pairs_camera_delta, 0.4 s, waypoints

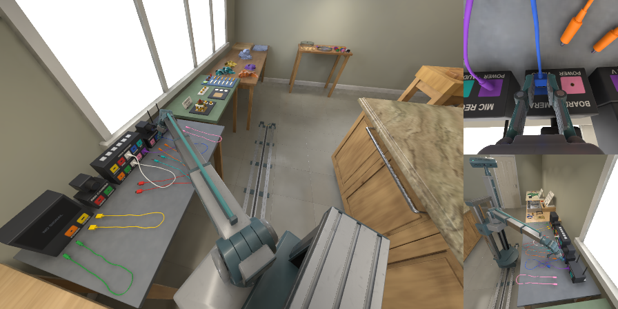R -539 -141 1169, -49 51 71, -25 70 -67, 20. Base. Camera 805, 0 -69 -73

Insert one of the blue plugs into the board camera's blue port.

position x=-19 y=-3 z=+3 rotation rx=+0.0 ry=-0.3 rz=+0.0 grip=-20 | base forward=+0 left=+0 turn_left=+0.0
